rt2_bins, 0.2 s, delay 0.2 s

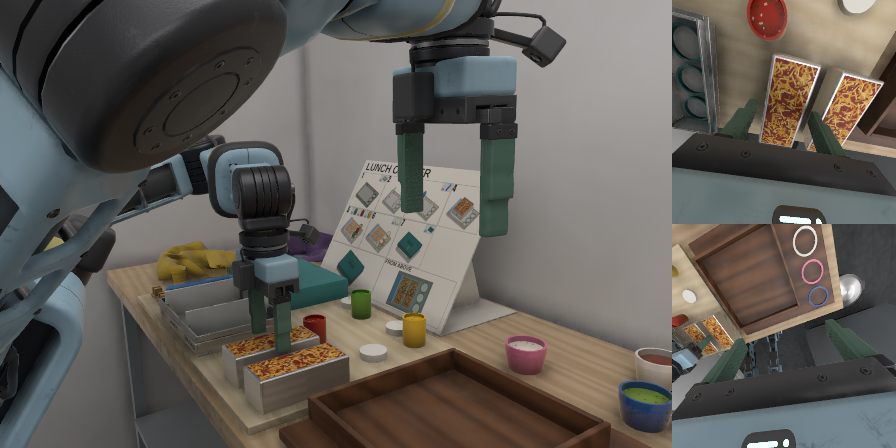R 482 -307 295, 0 0 -100, 0 -100 0, 110. L 407 30 69, 0 0 -100, 15 -99 0, 72. Base. Camera 214 -699 380, 38 90 -20, 92 -39 -3

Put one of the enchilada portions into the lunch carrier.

0 128 128 128 128 128 128 0 128 129 128 128 128 128 133 128 128 128
